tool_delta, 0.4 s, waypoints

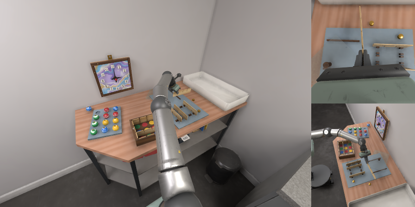R 183 571 874, 45 83 33, 59 0 -81, 3. Camera 703, 0 62 78, 100 0 0

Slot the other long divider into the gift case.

R392451421523501466497
